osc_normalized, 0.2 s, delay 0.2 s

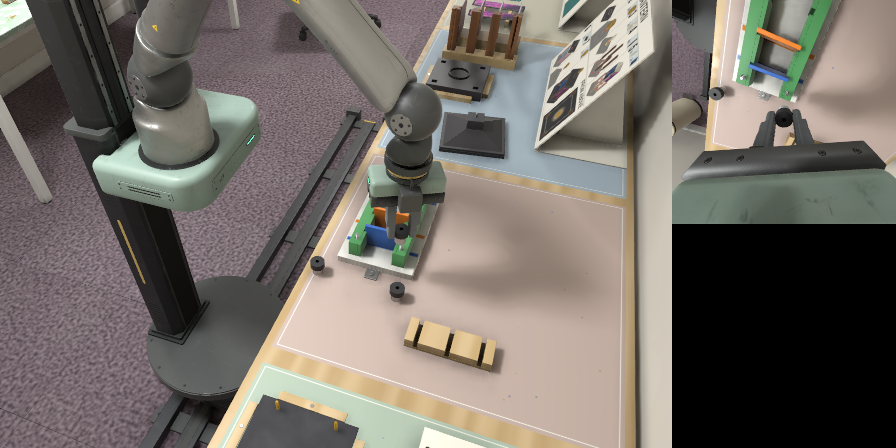R 544 -134 115, 0 0 -100, 91 41 0, 24. Camera 661 -758 754, -25 66 -71, 94 33 -2

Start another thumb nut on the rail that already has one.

[0.000, 0.026, -0.050, -0.002, -0.008, 0.078, 1.00]
